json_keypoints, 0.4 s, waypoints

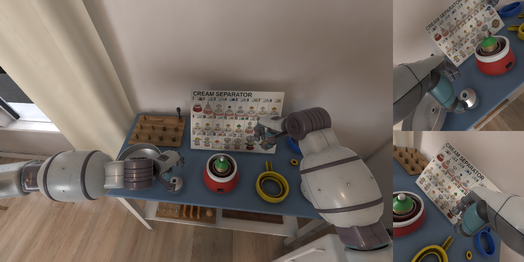R 585 -496 186, -1 0 -100, 99 16 -1, 26, tips 21 35 153, 34 82 154, 9 81 154. L 522 -120 114, 3 -1 -100, -91 41 -3, 77, tips 21 -9 154, 34 -107 155, 9 -107 155. Base. Camera 147 -222 810, 65 -1 -76, -8 -99 -6
{"right": {"points": [585.8, -495.9, 306.2, 562.3, -499.6, 186.3, 608.2, -492.3, 186.0], "thumb": [21.0, 34.6, 153.3], "index": [33.6, 81.5, 154.3], "middle": [8.5, 81.4, 154.5]}, "left": {"points": [518.9, -119.3, 233.7, 477.7, -100.2, 112.5, 566.2, -140.1, 115.0], "thumb": [21.1, -9.3, 153.5], "index": [34.0, -106.6, 154.9], "middle": [9.3, -106.8, 154.5]}, "base": [0.0, 0.0, 0.000]}

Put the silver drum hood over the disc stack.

{"right": {"points": [586.2, -497.0, 306.3, 562.6, -500.8, 186.4, 608.6, -493.4, 186.2], "thumb": [21.2, 34.3, 152.6], "index": [33.4, 82.2, 154.3], "middle": [8.5, 82.0, 154.7]}, "left": {"points": [515.9, -112.7, 152.0, 474.2, -93.0, 31.0, 562.8, -133.3, 33.0], "thumb": [21.2, -9.3, 153.5], "index": [34.0, -106.7, 154.9], "middle": [9.3, -107.0, 154.6]}, "base": [0.0, -0.1, 0.000]}
